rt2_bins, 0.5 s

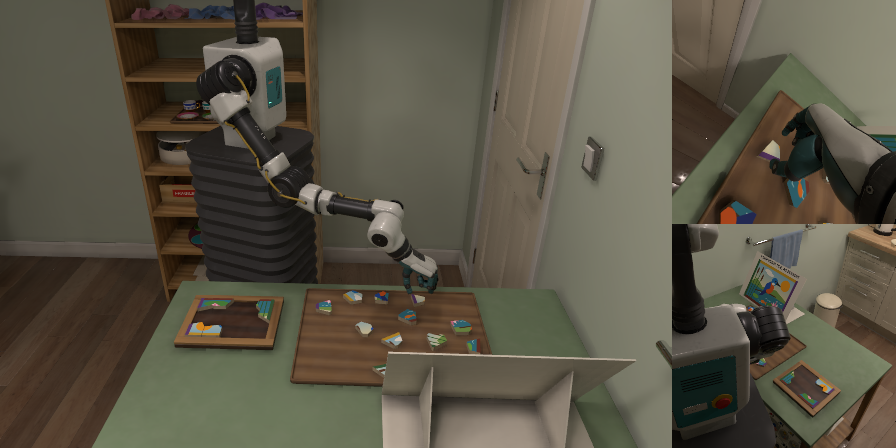R 604 -188 50, 1 1 -100, 92 39 2, 27, tips 15 18 124, 15 76 126, 6 43 74, -10 40 66, -22 39 59. Base. Camera 874 -1346 898, -36 80 -48, 91 41 -1

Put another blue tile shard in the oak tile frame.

0 128 127 110 128 128 128 185 128 128 128 128 128 128 128 128 128 128 128 128 128 128 128 128 128 128
